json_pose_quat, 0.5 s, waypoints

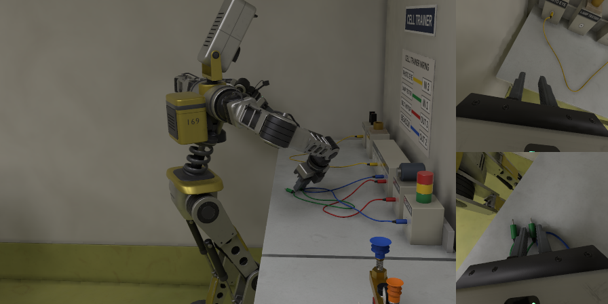R 249 -273 17, -15 60 -79, 97 25 0, 19. L 438 286 152, 68 -24 -69, -34 -94 0, 28. Base. Camera -529 -1664 600, 33 90 -27, 93 -36 -5
{"right": {"position": [0.249, -0.273, 0.017], "rotation": [0.255, -0.579, -0.748, -0.200], "gripper": 0.019}, "left": {"position": [0.438, 0.286, 0.152], "rotation": [0.067, 0.906, -0.159, 0.386], "gripper": 0.028}, "base": [0.000, 0.000, 0.000]}

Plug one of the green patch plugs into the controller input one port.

{"right": {"rotation": [0.258, -0.580, -0.747, -0.197], "gripper": 0.000}}
